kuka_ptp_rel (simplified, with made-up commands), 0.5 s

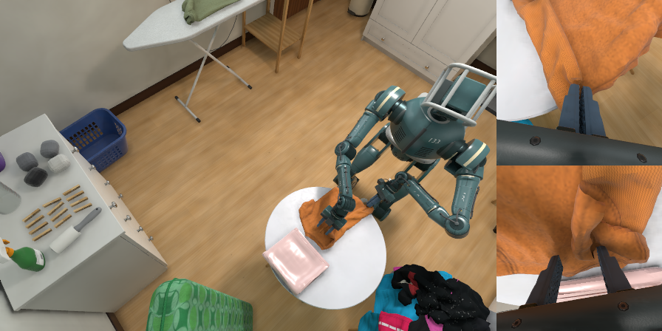R joints 62 -2 -50 52 27 -81 40, 654 -23 747, 41 0 -91, 1 100 0, 44. L joints 78 28 -116 134 17 -88 -119, 373 58 738, 69 -13 -71, -64 -57 -52, 3. Torso joints 261. Base. Camera 1215 -14 2134, -34 -33 -88, -73 68 2

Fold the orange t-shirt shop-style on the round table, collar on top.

R: PTP_REL {A1 -0.45, A2 -0.39, A3 -0.19, A4 -1.31, A5 -0.34, A6 1.29, A7 -0.13}
L: GRIP(5.0)
